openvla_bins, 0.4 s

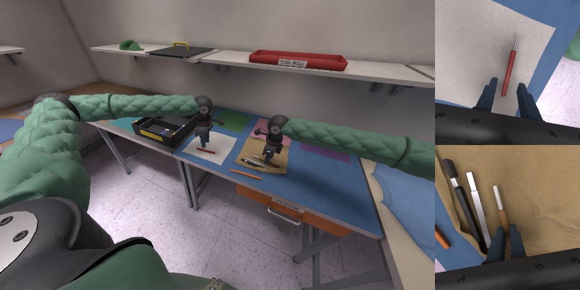R 249 77 729, 0 76 65, 52 -56 65, 10. L -63 -12 762, 0 76 65, -35 61 -71, 35. Base. Camera 1314, 0 -76 -66

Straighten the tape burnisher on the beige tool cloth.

120 121 131 127 121 121 0 128 128 128 128 128 128 82 128 128 128
